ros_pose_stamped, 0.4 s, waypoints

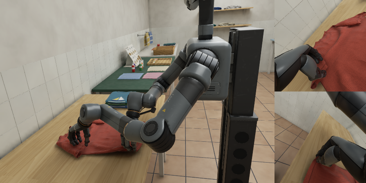R 362 220 45, 0 1 -100, 16 99 1, 0, tips 14 38 124, 24 49 125, 6 52 125, -13 48 121. L 629 198 41, 2 0 -100, -94 34 -2, 34, tips 17 -21 123, 26 -72 124, 6 -72 125, -15 -72 121. Base. Camera 132 970 586, 23 -92 -33, -97 -22 -7
right_pose: {position: {x: 0.3624, y: 0.2196, z: 0.0450}, orientation: {x: -0.080, y: -0.997, z: -0.004, w: 0.002}}
right_gripper: {position: 0.0000}
right_thumb: {thumb_x: 0.0144, thumb_y: 0.0376, thumb_z: 0.1240}
right_index: {index_x: 0.0237, index_y: 0.0492, index_z: 0.1245}
right_middle: {middle_x: 0.0056, middle_y: 0.0518, middle_z: 0.1250}
right_ring: {ring_x: -0.0126, ring_y: 0.0476, ring_z: 0.1205}
left_pose: {position: {x: 0.6293, y: 0.1982, z: 0.0409}, orientation: {x: -0.576, y: 0.817, z: -0.007, w: 0.006}}
left_gripper: {position: 0.0343}
left_thumb: {thumb_x: 0.0167, thumb_y: -0.0212, thumb_z: 0.1233}
left_index: {index_x: 0.0258, index_y: -0.0720, index_z: 0.1242}
left_middle: {middle_x: 0.0056, middle_y: -0.0719, middle_z: 0.1247}
left_ring: {ring_x: -0.0148, ring_y: -0.0723, ring_z: 0.1210}
base: {forward: 0.0000, left: 0.0000, turn_left: 0.000}

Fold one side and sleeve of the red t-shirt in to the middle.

right_pose: {position: {x: 0.3616, y: 0.2191, z: 0.0452}, orientation: {x: -0.080, y: -0.997, z: -0.004, w: 0.002}}
right_thumb: {thumb_x: 0.0219, thumb_y: 0.0754, thumb_z: 0.1045}
right_index: {index_x: 0.0218, index_y: 0.0275, index_z: 0.1129}
right_middle: {middle_x: 0.0056, middle_y: 0.0409, middle_z: 0.1192}
right_ring: {ring_x: -0.0130, ring_y: 0.0473, ring_z: 0.1204}
left_pose: {position: {x: 0.6284, y: 0.2021, z: 0.0229}, orientation: {x: -0.576, y: 0.817, z: -0.007, w: 0.006}}
left_gripper: {position: 0.0344}
left_thumb: {thumb_x: 0.0169, thumb_y: -0.0213, thumb_z: 0.1233}
left_index: {index_x: 0.0261, index_y: -0.0725, index_z: 0.1250}
left_ring: {ring_x: -0.0150, ring_y: -0.0723, ring_z: 0.1210}
base: {forward: 0.0002, left: 0.0000, turn_left: 0.000}
